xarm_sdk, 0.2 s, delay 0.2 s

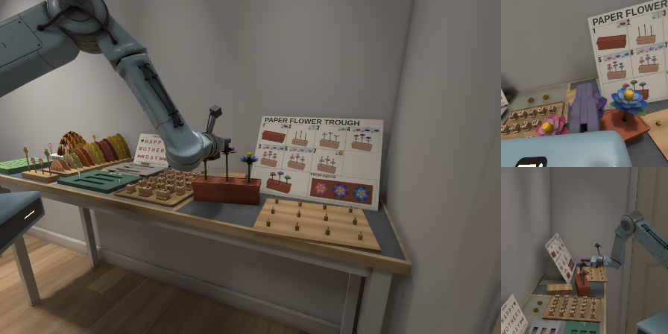R 703 131 977, 70 72 -2, 72 -70 1, 0. Camera 538 -556 1084, 33 91 -26, 94 -34 2
arm.set_servo_cartesian([703.4, 131.1, 977.3, 142.2, -88.9, 83.8])
arm.set_gripper_position(0)

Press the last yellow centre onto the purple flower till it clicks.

arm.set_servo_cartesian([703.5, 131.1, 984.9, 153.5, -88.5, 72.5])
